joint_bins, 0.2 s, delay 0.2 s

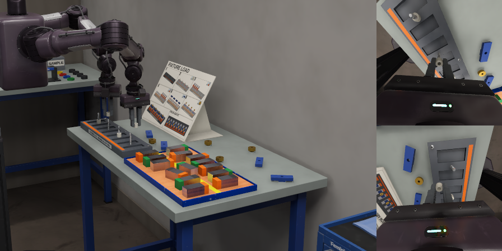R joints 107 51 -122 112 -68 3 58, 435 -236 85, 1 1 -100, -100 -1 -1, 16. L joints 100 5 -110 99 -70 7 58, 397 -39 87, -1 -1 -100, 82 -57 0, 17. Torso joints 788. Base. Camera -495 -2339 744, 47 84 -28, 87 -49 0

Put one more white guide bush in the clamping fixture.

130 138 126 134 125 125 124 0 128 128 128 128 128 128 128 0 128 128 128 128
